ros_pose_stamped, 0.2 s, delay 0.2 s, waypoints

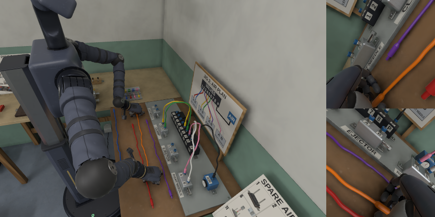R 286 -401 -2, -1 0 -100, 99 -14 0, 11, tips 18 29 106, 18 65 108, 7 44 74, -10 40 66, -21 39 60. L 392 95 -2, 12 33 -94, -97 22 -5, 10, tips 17 -29 106, 17 -65 108, 6 -43 74, -10 -41 66, -21 -39 60. Base. Camera 97 -815 843, 38 68 -63, 89 -46 4
right_pose: {position: {x: 0.2861, y: -0.4015, z: -0.0018}, orientation: {x: -0.755, y: -0.656, z: 0.002, w: 0.002}}
right_gripper: {position: 0.0106}
right_thumb: {thumb_x: 0.0179, thumb_y: 0.0286, thumb_z: 0.1064}
right_index: {index_x: 0.0178, index_y: 0.0647, index_z: 0.1080}
right_middle: {middle_x: 0.0066, middle_y: 0.0438, middle_z: 0.0737}
right_ring: {ring_x: -0.0099, ring_y: 0.0402, ring_z: 0.0658}
right_little: {little_x: -0.0211, little_y: 0.0391, little_z: 0.0599}
left_pose: {position: {x: 0.3920, y: 0.0948, z: -0.0020}, orientation: {x: -0.617, y: 0.767, z: 0.090, w: 0.151}}
left_gripper: {position: 0.0099}
left_thumb: {thumb_x: 0.0171, thumb_y: -0.0293, thumb_z: 0.1059}
left_index: {index_x: 0.0174, index_y: -0.0652, index_z: 0.1079}
left_middle: {middle_x: 0.0060, middle_y: -0.0433, middle_z: 0.0740}
left_ring: {ring_x: -0.0096, ring_y: -0.0407, ring_z: 0.0656}
left_little: {little_x: -0.0209, little_y: -0.0387, little_z: 0.0597}
base: {forward: 0.0000, left: 0.0000, turn_left: 0.000}

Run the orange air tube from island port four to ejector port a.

right_pose: {position: {x: 0.2863, y: -0.4019, z: -0.0021}, orientation: {x: -0.755, y: -0.656, z: 0.002, w: 0.001}}
right_gripper: {position: 0.0002}
right_thumb: {thumb_x: 0.0170, thumb_y: 0.0331, thumb_z: 0.1064}
right_index: {index_x: 0.0184, index_y: 0.0546, index_z: 0.1081}
right_middle: {middle_x: 0.0066, middle_y: 0.0437, middle_z: 0.0733}
right_ring: {ring_x: -0.0100, ring_y: 0.0401, ring_z: 0.0657}
right_little: {little_x: -0.0217, little_y: 0.0389, little_z: 0.0592}
left_pose: {position: {x: 0.3921, y: 0.0947, z: -0.0021}, orientation: {x: -0.617, y: 0.767, z: 0.091, w: 0.151}}
left_gripper: {position: 0.0005}
left_thumb: {thumb_x: 0.0175, thumb_y: -0.0345, thumb_z: 0.1066}
left_index: {index_x: 0.0187, index_y: -0.0554, index_z: 0.1081}
left_middle: {middle_x: 0.0059, middle_y: -0.0434, middle_z: 0.0741}
left_ring: {ring_x: -0.0097, ring_y: -0.0407, ring_z: 0.0653}
left_little: {little_x: -0.0206, little_y: -0.0386, little_z: 0.0597}
base: {forward: 0.0000, left: 0.0000, turn_left: 0.001}
